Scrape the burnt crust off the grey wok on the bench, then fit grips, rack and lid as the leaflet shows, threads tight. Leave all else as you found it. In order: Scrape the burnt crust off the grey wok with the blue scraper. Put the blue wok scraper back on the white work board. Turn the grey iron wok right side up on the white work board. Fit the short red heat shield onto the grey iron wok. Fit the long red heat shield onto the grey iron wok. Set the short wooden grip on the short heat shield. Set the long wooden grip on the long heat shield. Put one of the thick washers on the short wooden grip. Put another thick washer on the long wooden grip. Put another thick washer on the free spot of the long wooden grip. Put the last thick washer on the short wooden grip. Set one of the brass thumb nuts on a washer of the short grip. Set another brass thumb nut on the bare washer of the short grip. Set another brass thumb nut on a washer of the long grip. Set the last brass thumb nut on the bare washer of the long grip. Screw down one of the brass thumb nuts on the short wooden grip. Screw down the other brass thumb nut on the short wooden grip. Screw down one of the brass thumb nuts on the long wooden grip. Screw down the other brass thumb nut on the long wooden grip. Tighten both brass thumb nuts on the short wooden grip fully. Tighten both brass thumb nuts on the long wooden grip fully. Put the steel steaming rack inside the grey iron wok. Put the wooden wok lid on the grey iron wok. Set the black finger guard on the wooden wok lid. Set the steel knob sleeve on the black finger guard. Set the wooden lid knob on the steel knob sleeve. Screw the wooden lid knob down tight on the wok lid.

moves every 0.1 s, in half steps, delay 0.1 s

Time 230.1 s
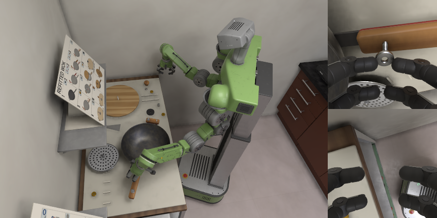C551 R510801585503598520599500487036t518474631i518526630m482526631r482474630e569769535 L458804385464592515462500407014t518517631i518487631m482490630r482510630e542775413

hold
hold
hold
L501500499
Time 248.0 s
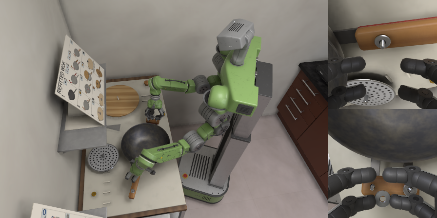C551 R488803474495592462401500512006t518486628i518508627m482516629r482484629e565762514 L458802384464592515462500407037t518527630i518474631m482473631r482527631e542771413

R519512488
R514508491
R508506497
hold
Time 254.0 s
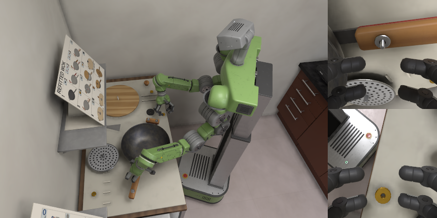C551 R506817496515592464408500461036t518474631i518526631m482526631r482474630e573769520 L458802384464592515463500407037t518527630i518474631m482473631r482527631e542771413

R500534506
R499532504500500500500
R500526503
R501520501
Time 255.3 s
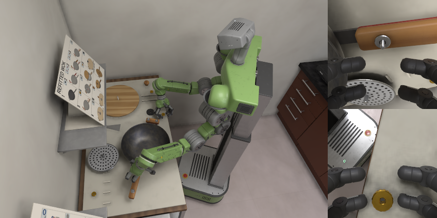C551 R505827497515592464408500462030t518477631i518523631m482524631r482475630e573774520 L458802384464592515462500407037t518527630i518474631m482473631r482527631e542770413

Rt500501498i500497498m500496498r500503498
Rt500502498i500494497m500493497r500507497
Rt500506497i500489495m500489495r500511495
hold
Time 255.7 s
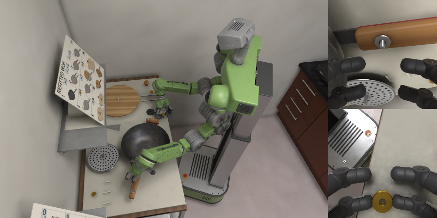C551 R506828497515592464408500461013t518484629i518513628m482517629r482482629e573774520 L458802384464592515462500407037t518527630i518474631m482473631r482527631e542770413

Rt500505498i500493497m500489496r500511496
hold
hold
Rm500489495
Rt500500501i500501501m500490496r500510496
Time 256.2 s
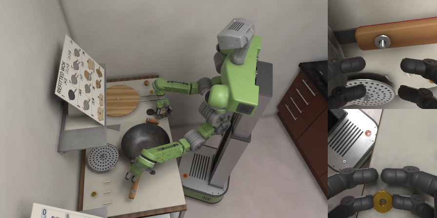C551 R506827497515592464408500461003t518489627i518507626m482517629r482483629e573774520 L458802384464592515462500407037t518527630i518474631m482473631r482527631e542770413

Rt500499501i500502501r500509496
Rt500498501i500503502m500492497r500508497
Rt500497503i500507505m500497502r500503502
Rr500504502
Rm500496502
Ri500502501r500505501
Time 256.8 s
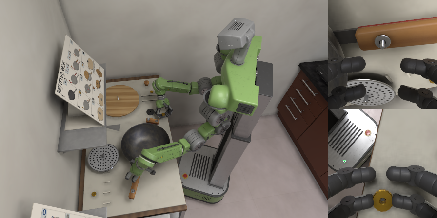C551 R506827497515592464408500461012t518486630i518513630m482517631r482483631e573774520 L458802384464592515462500407037t518527630i518474631m482473631r482527631e542770413

Rm500495500r500505500
R503504500m500494499r500506499
R503502500
R503498500m500493498r500507498
R504492498r500508498
R498480496m500492497
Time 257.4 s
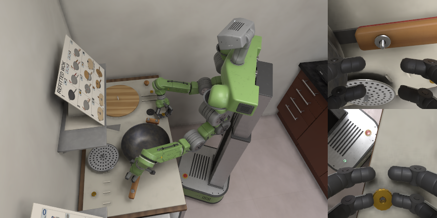C551 R505827497515592464408500461013t518485630i518514630m482517632r482482632e573774520 L458802384464592515462500407037t518527630i518474631m482473631r482527631e542770413

R490466490r500509497e483490498
R474452481m500491496r500509496e467484497
R458442469m500490495e450476492
R442432459r500510495
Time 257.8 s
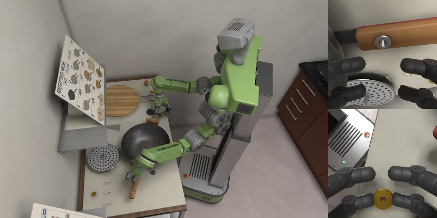C551 R501818493515592464408500461013t518485630i518514630m482518633r482483633e567770519 L458802384464592515462500407037t518527630i518474631m482473631r482527631e542770413

R429428453
R425430451m500489494r500510494
R426440453r500511494
R438460458m500488493r500511494
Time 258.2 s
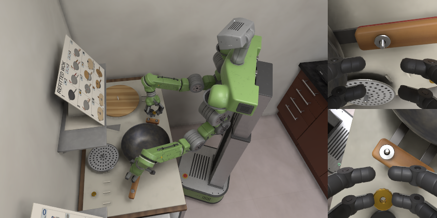C551 R487806485516592464408501461013t518485630i518514630m482517632r482483632e555762516 L458802384464592515462500407037t518527630i518474631m482473631r482527631e542770413

R452478469r500511494
R471492481m500487493
R488500492r500512493
Rm500487493
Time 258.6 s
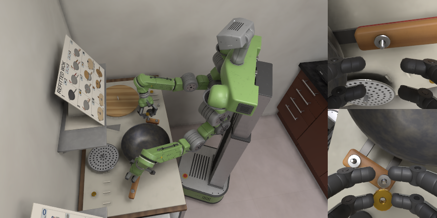C551 R478802478516592464408501461013t518485630i518514630m482517631r482483632e544757513 L458802384464592515462500407037t518527630i518474631m482473631r482527631e542770413

Rr500513493
Rm500486492
hold
Rr500514493
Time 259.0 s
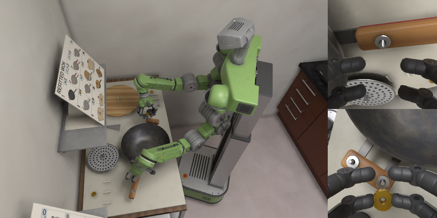C551 R478802478515592464408500461013t518485630i518514630m482517631r482483631e544757512 L458802384464592515462500407037t518527630i518474631m482473631r482527631e542770413

Rm500485492
R504500498r500515492
R507502493
R508506486
R511508480m500484491r500516492
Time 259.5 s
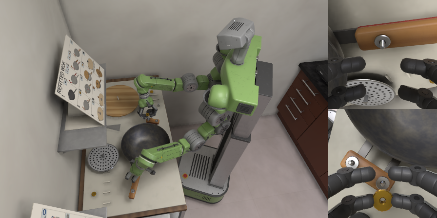C551 R479803477515592464408500461013t518485630i518514630m482517631r482483631e545758512 L458802384464592515462500407037t518527630i518474631m482473631r482527631e542770413

R511508483
R507506490
Rm500483491
Rr500517491
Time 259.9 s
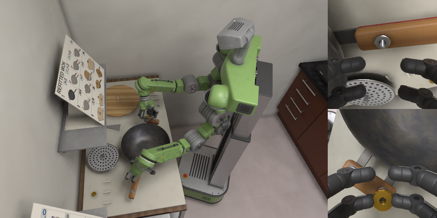C551 R480804474515592464408500461013t518485630i518514630m482517631r482483631e545759511 L458802384464592515462500407037t518527630i518474631m482473631r482527631e542770413

hold
Rm500482490
R504500501r500518490
hold
hold
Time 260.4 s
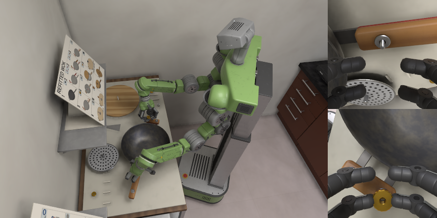C551 R480805474515592464408500461013t518485630i518514630m482517631r482483631e546759511 L458802384464592515462500407037t518527630i518474631m482473631r482527631e542770413

R501502501m500481490r500519490
R501504501
R503506503m500481489
R504506501
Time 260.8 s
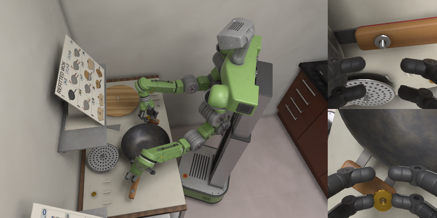C551 R480805474515592464408500462013t518485630i518514630m482517631r482483631e546759511 L458802384464592515462500407037t518527630i518474631m482473631r482527631e542770413

R504506501m500480489r500520490
R503506500
R501504501
Rr500520489
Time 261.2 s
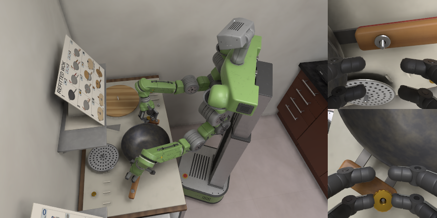C551 R480807474515592464408500461013t518485630i518514630m482517631r482484631e546760511 L458802384464592515462500407037t518527630i518474631m482473631r482527631e542770413

Rm500479488
hold
Rt500499500i500502500m500480488
Rt500493500i500507500m500486490r500514490
Rt500488500i500512500m500492491r500507491
Rt500488501i500512500m500496492r500504492
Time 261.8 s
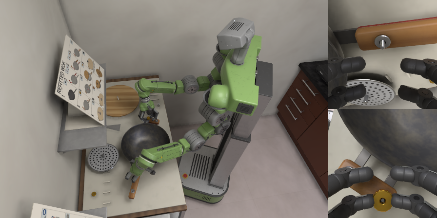C551 R480807474515592464408500462026t518479630i518520630m482517630r482483629e546760511 L458802384464592515462500407037t518527630i518474631m482473631r482527631e542770413

Rm500498493r500502494
R503496503m500499496r500500497
Rm500501498r500498499
Rt500500499m500503500r500497500
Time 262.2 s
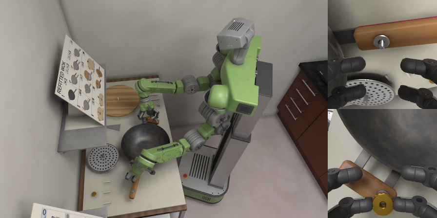C551 R480807474515592464408500461041t518471631i518528631m482518625r482482625e546760511 L458802384464592515462500407037t518527630i518474631m482473631r482527631e542770413

R501496501m500504502r500495502
R503488500m500506503r500493503
R503476500m500507505r500493504
R504472501m500506504r500495503
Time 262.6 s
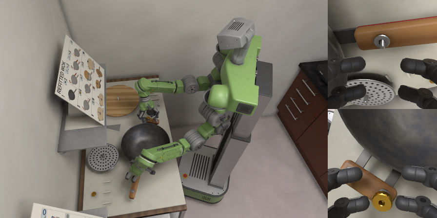C551 R480805474515592464408500462041t518471630i518528631m482523627r482476628e546760511 L458802384464592515462500407037t518527630i518474631m482473631r482527631e542770413

R503476503r500497502
R503484503
hold
hold
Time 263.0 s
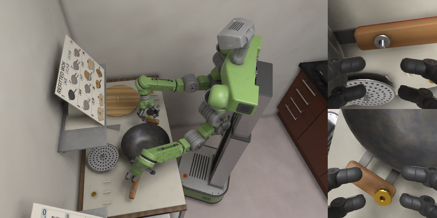C551 R480801474515592464408500462041t518471630i518528631m482528631r482472630e546757511 L458802384464592515462500407037t518527630i518474631m482473631r482527631e542770413

R503498503t500502500m500499500
R503500511503500500500i500498500m500498500r500502500
R504502525504502501500t500505499i500495498m500495498r500505498
R504506548509504503500t500501500i500499500m500499500r500501500
R505512571513506504500t500503499i500496499m500495499r500504499
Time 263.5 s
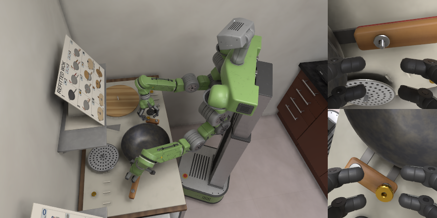C551 R480802476515593465408500462036t518474630i518526630m482526630r482474630e546757512 L458802384464592515462500407037t518527630i518474631m482473631r482527631e542770413

R506516593519508504500t500499501i500501501m500501501r500499501
R508520609523508505500
R508520614524510506500
R509520616524510506500e518528525 Le499498499
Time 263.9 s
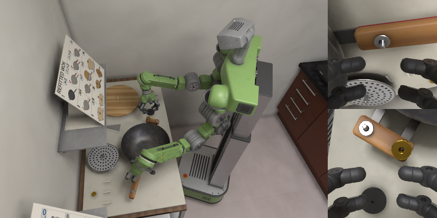C551 R480806497510597477405502467035t518475631i518526630m482525630r482474630e551760517 L458802384464592515462500407037t518527630i518474631m482473631r482527631e542770413

R508520617524510506500
R508522617524510506500
R507520616524510506500
R507522616524510506500
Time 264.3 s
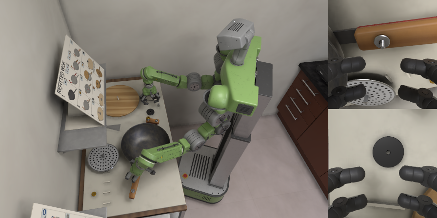C551 R481810521504600493403502475036t518474631i518526630m482526631r482474630e554766523 L458802384464592515462500407037t518527630i518474631m482473631r482527631e542770413

R507520616524510506500
R507522616524510506500
R506520610524510506500
R506520599523508505500
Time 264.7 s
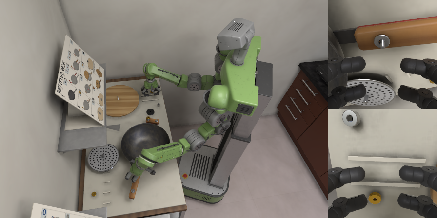C551 R482815545500600508402501482036t518474631i518526630m482526631r482474630e556772527 L458802384464592515462500407037t518527630i518474631m482473631r482527631e542770413

R505516576517506505500
R505514554513504504500
R502510527
R500506511
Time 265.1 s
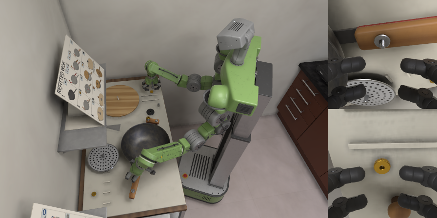C551 R482818559498598518401500486036t518474631i518526630m482526631r482474630e556775529 L458802384464592515462500407037t518527630i518474631m482473631r482527631e542770413

hold
hold
hold
R503504503
R503512506
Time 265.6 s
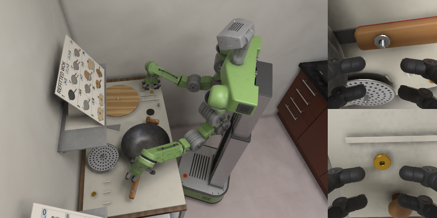C551 R482818560497598519401500486036t518474631i518526630m482526631r482474630e556775529 L458802384464592515462500407037t518527630i518474631m482473631r482527631e542770413

R502524510
R500532511
R502530510
R502524507
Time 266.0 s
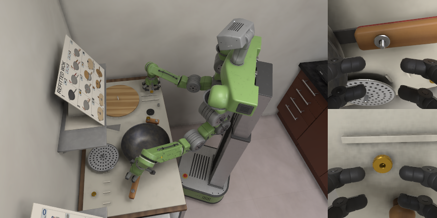C551 R482824562498598519401500486036t518474631i518526630m482526631r482474630e556778530 L458802384464592515462500407037t518527630i518474631m482473631r482527631e542770413

R502518504
R501516501
R501512499
R503506500
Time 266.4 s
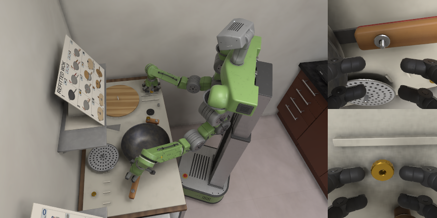C551 R482828563498598519401500486036t518474631i518526630m482526631r482474630e557779530 L458802384464592515462500407037t518527630i518474631m482473631r482527631e542770413

R503502500
hold
Rt500503500i500497500m500497500r500502500
Rt500509500i500492500m500492500r500508500
Rt500506500i500494500m500495500r500506500
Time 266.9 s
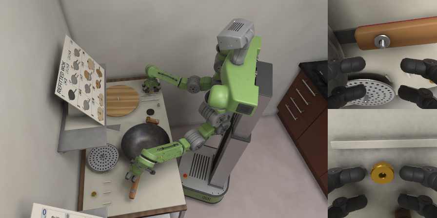C551 R482828563497598519401500486033t518476631i518525630m482524631r482475630e557779530 L458802384464592515462500407037t518527630i518474631m482473631r482527631e542770413

Rt500502498i500496498m500496498r500505498
Rt500504497i500492496m500492496r500508496
Rt500506497i500489495m500489494r500511495
Rt500504498i500493497m500493497r500507497
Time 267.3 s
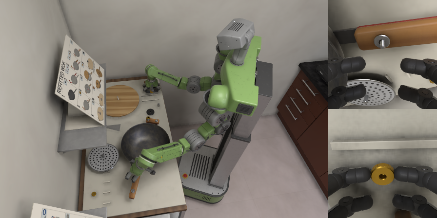C551 R482829563498598519401500486021t518481629i518519628m482518629r482482628e557779530 L458802384464592515462500407037t518527630i518474631m482473631r482527631e542770413

Rt500503500i500496500m500499501r500501501
Ri500498501m500503503r500497503
Ri500497500
Rt500505499i500494499m500499501r500500501
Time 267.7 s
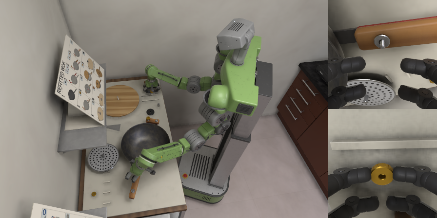C551 R482828563497598519401500486020t518483630i518518630m482513628r482487628e557779530 L458802384464592515462500407037t518527630i518474631m482473631r482527631e542770413

Ri500493498r500502500
hold
hold
R501498501
R503496500
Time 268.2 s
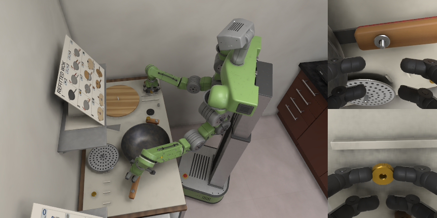C551 R482828563497598519401500486019t518483630i518518630m482511628r482488628e557779530 L458802384464592515462500407037t518527630i518474631m482473631r482527631e542770413

R503488497r500499500
R502480489500498500500
R503470470500490500500
R504464449500482500500t500503499i500494498m500501501
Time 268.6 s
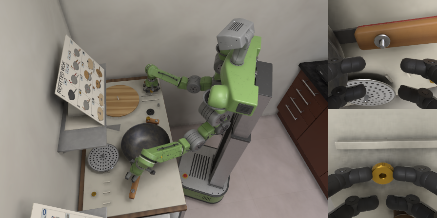C551 R482826561497598519401500485019t518483630i518518630m482511628r482488628e557779530 L458802384464592515462500407037t518527630i518474631m482473631r482527631e542770413

R506460421500472500500
R508460401500466500500t500504498m500500499
R509460385500460500500i500493497m500499499r500501500
R509460379499458499500t500505497i500492496m500498499r500502499
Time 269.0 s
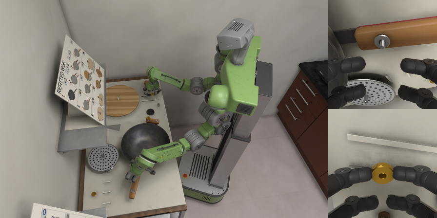C551 R483818544493598519406500465019t518483631i518518631m482512628r482487628e561777524 L458802384464592515462500407037t518527630i518474631m482473631r482527631e542770413

R509460379499456499500i500491496m500498499
R509460379499456499500t500506497m500497499r500503499
R509460379499456499500
R507460378499456499500m500499500r500501500e499484469
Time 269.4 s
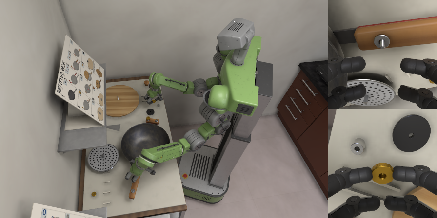C551 R485809516487598516424500436018t518483630i518518630m482509627r482490627e565774516 L458802384464592515462500407037t518527630i518474631m482473631r482527631e542770413

R507460378497456500500e493486466
R509460379497456500500t500505498i500492497m500502501r500498501e489484465
R509462385499458499500t500504498i500493497
R508468395499462499500i500494497m500503501r500497501
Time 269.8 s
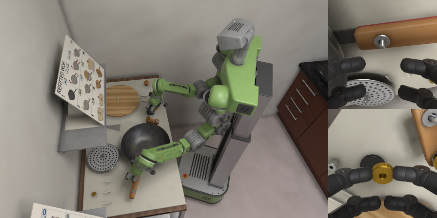C551 R486801492483598511447500415019t518483631i518518630m482510628r482490628e563770509 L458802384464592515462500407037t518527630i518474631m482473631r482527631e542770413

R506476415499470499500t500503499
R504484440499478501500i500496498m500503501r500497501
R505492469499488501500
R504500490497494500500
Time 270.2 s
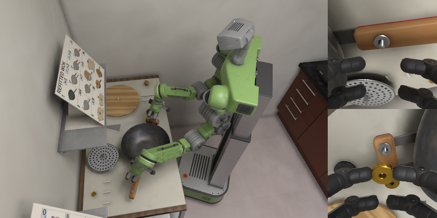C551 R487798478482598508461501408019t518483631i518518630m482512629r482487629e562768505 L458802384464592515462500407037t518527630i518474631m482473631r482527631e542770413

hold
R501500501i500495498
hold
Rm500499500r500501500
Ri500494498
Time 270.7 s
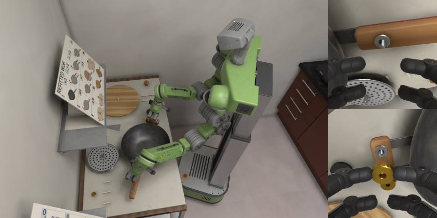C551 R487798478482598507462500407019t518483631i518518631m482513629r482486629e561768504 L458802384464592515462500407037t518527630i518474631m482473631r482527631e542770413

R503502503t500504498
R503508503
R503518503
R503524503
R503524503
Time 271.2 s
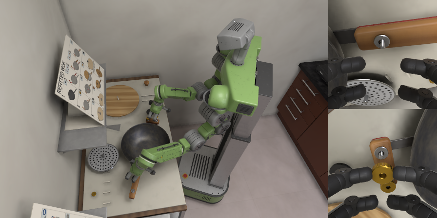C551 R487800478482598507462500407019t518483631i518518631m482512629r482487629e562769504 L458802384464592515462500407037t518527630i518474631m482473631r482527631e542770413

R503520503
R503518503
R503512503
R503506500t501503498
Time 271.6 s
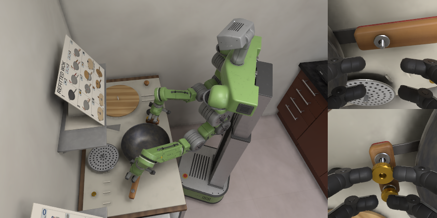C551 R487805478482598507462500407019t518483631i518518631m482512629r482487629e563772505 L458802384464592515462500407037t518527630i518474631m482473631r482527631e542770413

R503504500
hold
hold
hold
